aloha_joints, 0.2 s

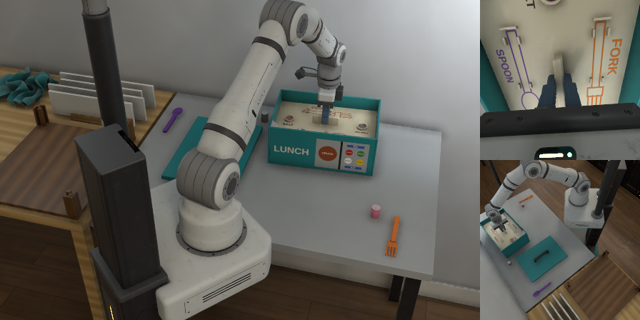R joints -26 50 82 0 48 -109, 628 274 116, 0 0 -100, 71 70 0, 11. Torso joints 562. Base. Camera -426 -898 1177, 42 67 -62, 84 -54 -1
[-0.451, 0.874, 1.434, -0.004, 0.833, -1.895, 0.10, 0.562, 0.000, 0.000, 0.000]

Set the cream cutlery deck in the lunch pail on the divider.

[-0.451, 0.873, 1.433, -0.002, 0.837, -1.897, 0.00, 0.562, 0.000, 0.000, 0.000]
